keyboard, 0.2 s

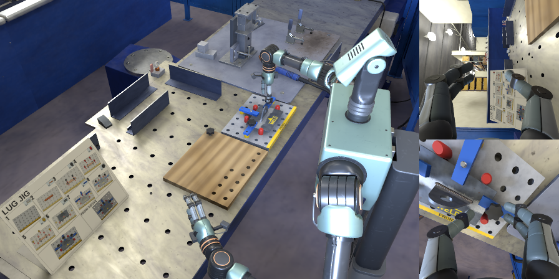R 248 1185 1625, 1 100 0, -6 0 100, 52, tips 0 -35 146, 12 34 146, -12 34 146. L -94 1026 819, -40 -2 92, -5 100 -1, 55, tips 0 37 145, 12 -35 146, -12 -35 146. Base. Camera 1283, -2 67 74, 100 3 0

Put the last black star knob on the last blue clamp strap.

R> a42 r4 s27 q8
